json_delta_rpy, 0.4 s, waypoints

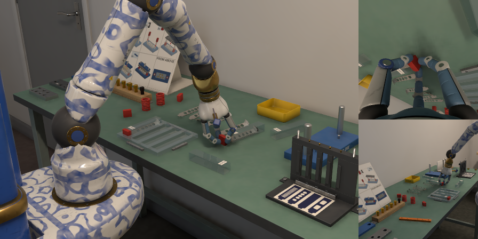R 518 -27 23, 25 -2 -97, -35 93 -11, 20, tips 0 -22 148, 7 4 146, -20 13 148. Base. Camera -448 -943 663, 61 69 -40, 74 -67 -4

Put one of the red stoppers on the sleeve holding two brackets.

{"arm": {"position": {"x": 11.1, "y": -1.4, "z": 0.0}, "rotation": {"roll": 0.0, "pitch": -0.1, "yaw": 0.0}, "grip": 0.03, "thumb": {"thumb_x": 0.0, "thumb_y": 1.2, "thumb_z": -2.2}, "index": {"index_x": -0.1, "index_y": -0.1, "index_z": 0.0}, "middle": {"middle_x": 3.3, "middle_y": -6.4, "middle_z": -2.5}}}
